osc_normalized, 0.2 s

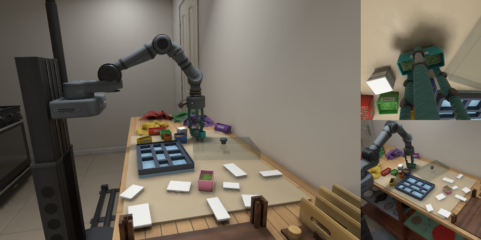R 644 -4 53, 1 -1 -100, 80 -61 2, 52. Base. Camera 358 -1137 396, 17 96 -23, 98 -18 -3

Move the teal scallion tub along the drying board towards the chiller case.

[-0.002, -0.001, -0.038, 0.000, 0.000, 0.000, 0.28, 0.000, 0.000, 0.000]
